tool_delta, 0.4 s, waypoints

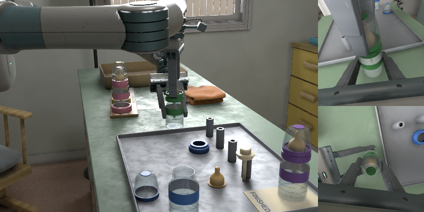R 41 317 1117, 0 100 0, -18 0 -98, 54. L 42 391 1113, 11 50 -86, -99 0 -13, 57. Base. Camera 442, -1 31 95, 100 2 0

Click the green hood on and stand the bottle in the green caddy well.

R499500521499500500488 L500500500500500499494 B500500500
